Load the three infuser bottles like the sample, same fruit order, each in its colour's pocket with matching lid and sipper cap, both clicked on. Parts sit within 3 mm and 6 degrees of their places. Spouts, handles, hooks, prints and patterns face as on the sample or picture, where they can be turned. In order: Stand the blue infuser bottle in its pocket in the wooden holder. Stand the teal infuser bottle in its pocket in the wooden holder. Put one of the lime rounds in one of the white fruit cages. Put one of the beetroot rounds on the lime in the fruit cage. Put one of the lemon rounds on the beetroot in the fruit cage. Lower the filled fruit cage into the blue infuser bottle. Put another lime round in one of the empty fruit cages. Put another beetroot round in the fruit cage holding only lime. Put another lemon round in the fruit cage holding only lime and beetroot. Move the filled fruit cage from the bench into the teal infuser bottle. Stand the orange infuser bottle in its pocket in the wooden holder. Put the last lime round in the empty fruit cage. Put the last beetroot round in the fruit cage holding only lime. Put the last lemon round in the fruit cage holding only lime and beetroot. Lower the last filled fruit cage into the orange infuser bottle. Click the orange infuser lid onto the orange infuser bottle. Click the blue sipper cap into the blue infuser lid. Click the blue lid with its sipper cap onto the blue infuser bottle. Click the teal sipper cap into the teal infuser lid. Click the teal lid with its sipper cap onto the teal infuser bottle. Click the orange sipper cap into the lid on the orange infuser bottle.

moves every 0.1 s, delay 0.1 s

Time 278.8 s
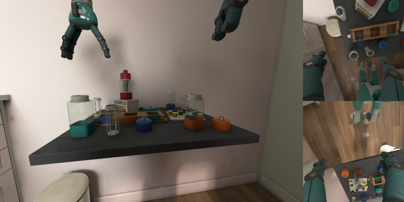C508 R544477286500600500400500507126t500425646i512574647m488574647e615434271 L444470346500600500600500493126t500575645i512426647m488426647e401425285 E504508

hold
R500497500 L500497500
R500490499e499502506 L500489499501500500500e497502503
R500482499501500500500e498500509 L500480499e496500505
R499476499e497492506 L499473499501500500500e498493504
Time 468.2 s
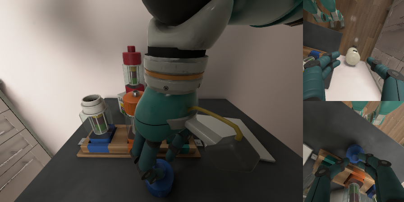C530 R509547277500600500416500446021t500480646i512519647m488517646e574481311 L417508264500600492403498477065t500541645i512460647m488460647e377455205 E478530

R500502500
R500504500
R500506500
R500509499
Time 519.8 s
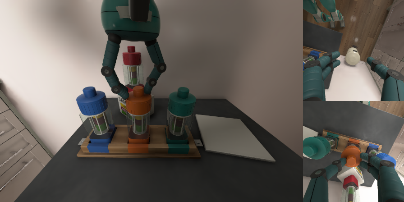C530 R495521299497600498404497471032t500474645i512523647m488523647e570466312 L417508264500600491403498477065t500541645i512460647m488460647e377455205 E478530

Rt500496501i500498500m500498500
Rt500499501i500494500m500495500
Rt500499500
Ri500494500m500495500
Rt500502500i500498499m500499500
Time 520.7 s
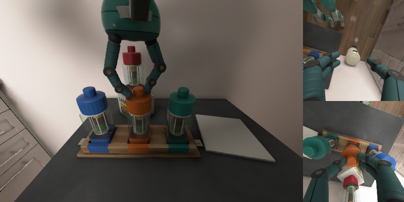C530 R495521299497600498404497471026t500476645i512516646m488520647e570466312 L417508264500600491403498477065t500541645i512460647m488460647e377455205 E478530

R500500500
R500497500t500504499i500497500m500495499
R500496500t500504499i500496500m500495499
Rt500505499i500495499m500495499
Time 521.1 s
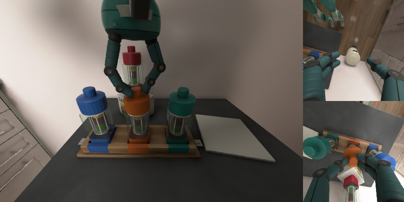C530 R495520299497600498404497471018t500480644i512515646m488515646e570466312 L417508264500600491403498477065t500541645i512460647m488460647e377455205 E478530

R499498500t500506498i500495498m500495498
Rt500507497i500494498m500494498
Rt500508497i500494498
R500500500m500494498
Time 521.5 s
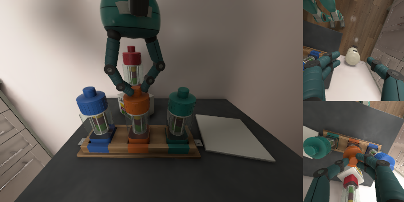C530 R495520299497600498404497471015t500481644i512513645m488514645e570466312 L417508264500600491403498477065t500541645i512460647m488460647e377455205 E478530

Ri500494498e502496500
R500500500499499502500
R499501500497499504500
R499502500497499503500
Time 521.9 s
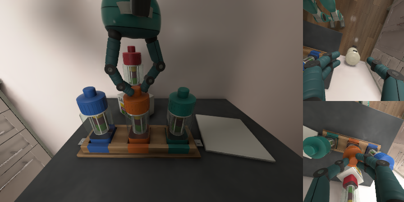C530 R495520299495600497405495470015t500481644i512513645m488514645e570465312 L417508264500600491403498477065t500541645i512460647m488460647e377455205 E478530

hold
R499501500
R499502500t500507498
Rt500503499i500498499m500498499
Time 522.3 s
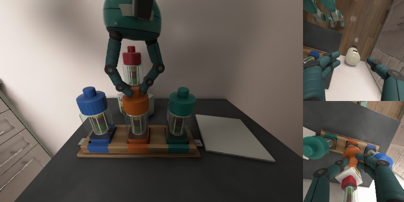C530 R495520299494600495405492470015t500482644i512513645m488514645e572467312 L417508264500600491403498477065t500541645i512460647m488460647e377455205 E478530

Rt500499500i500501500m500501500
R500501500t500498500i500502500m500502500
Rt500497500i500503500m500503500
Rt500497500i500503500m500503500
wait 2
R500495500i500505500m500504500
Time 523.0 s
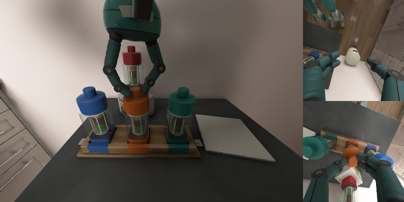C530 R495521299494600495405492470023t500478644i512516646m488517645e572467312 L417508264500600491403498477065t500541645i512460647m488460647e377455205 E478530

R500489500t500500501i500505501m500504501
R502479499t500499501i500505501m500504501
R505472497
R513471490
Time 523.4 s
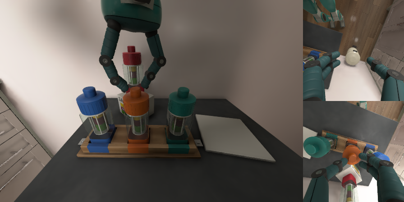C530 R495516299494600495405492470027t500477645i512521646m488521646e572464312 L417508264500600491403498477065t500541645i512460647m488460647e377455205 E478530

R520474485i500501500m500501500
R520480485e518485496
R516487488
R510492492
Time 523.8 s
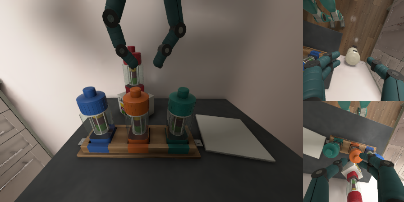C530 R502504294493600495405492470029t500477645i512522647m488522646e578457311 L417508264500600491403498477065t500541645i512460647m488460647e377455205 E478530

R505495496
R502497498
hold
hold
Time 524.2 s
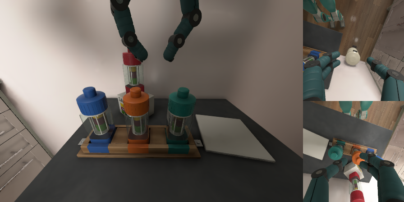C530 R505502291493600495405492470029t500477645i512523647m488522646e580456310 L417508264500600491403498477065t500541645i512460647m488460647e377455205 E478530

hold
hold
hold
hold
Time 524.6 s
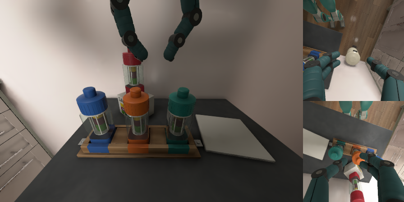C530 R505502291494600495405492470029t500477645i512523647m488522646e580456310 L417508264500600491403498477065t500541645i512460647m488460647e377455205 E478530

hold
hold
hold
hold
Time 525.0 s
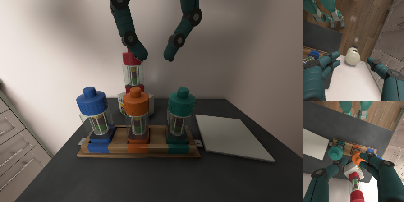C530 R505502291494600495405492470029t500477645i512523647m488522646e580456310 L417508264500600491403498477065t500541645i512460647m488460647e377455205 E478530

done
